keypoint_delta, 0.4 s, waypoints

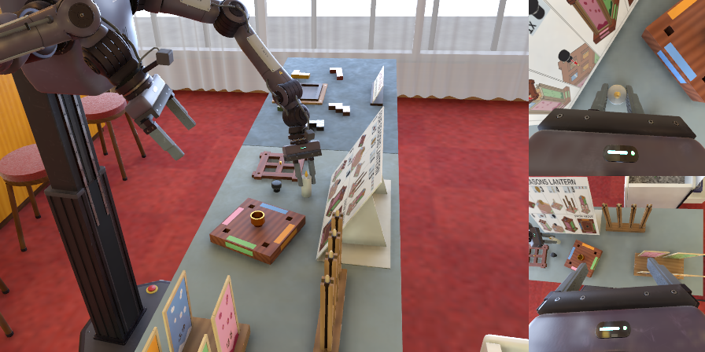R -187 441 850, 53 84 -2, -6 2 -100, 110. L 84 838 1272, 12 88 -45, -97 0 -25, 31. Base. Camera 1694, -3 54 84, 100 6 0

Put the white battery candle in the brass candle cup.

R500500500500499501500500501 L479443480537501508477500495 B500500500
